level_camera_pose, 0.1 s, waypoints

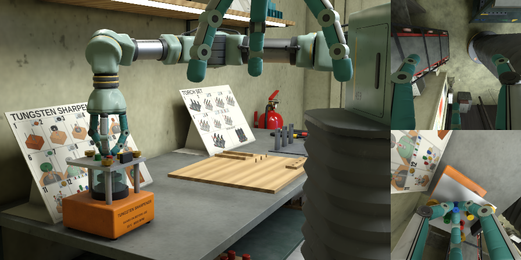R -209 219 1058, 0 100 0, 88 0 -48, 10, tips 0 -13 147, 11 6 147, -12 7 146. L 73 11 489, 0 100 0, 2 0 100, 142, tips 0 82 147, 71 -41 147, -71 -41 147. Base. Camera 397, 0 16 99, 100 0 0
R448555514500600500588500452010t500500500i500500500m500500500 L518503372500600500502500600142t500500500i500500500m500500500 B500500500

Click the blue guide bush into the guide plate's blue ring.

R448554514500600500588500452000t500504498i494497497m506497497
